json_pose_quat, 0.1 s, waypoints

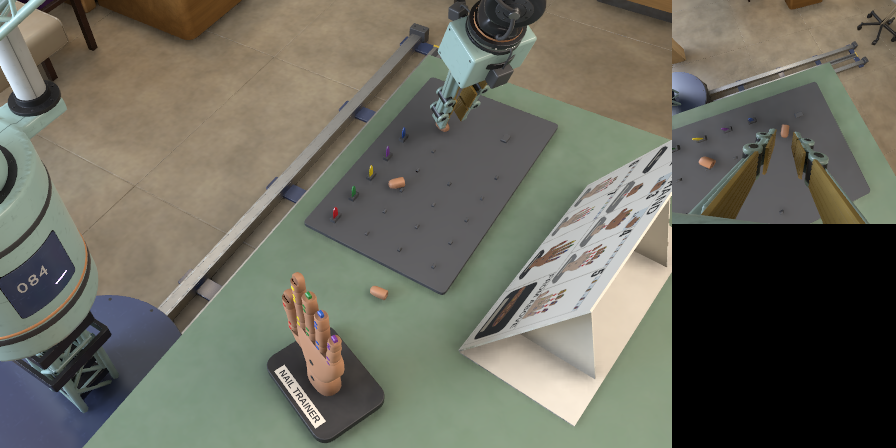R 578 642 74, -29 16 -94, 49 87 -1, 32. Base. Camera 972 -275 968, -37 51 -78, 84 55 -5
{"arm": {"position": [0.578, 0.642, 0.074], "rotation": [0.163, -0.252, -0.953, -0.039], "gripper": 0.032}, "base": [0.000, 0.000, 0.000]}

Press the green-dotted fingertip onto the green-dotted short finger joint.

{"arm": {"position": [0.579, 0.640, 0.074], "rotation": [0.162, -0.253, -0.953, -0.042]}, "base": [0.000, -0.001, 0.000]}
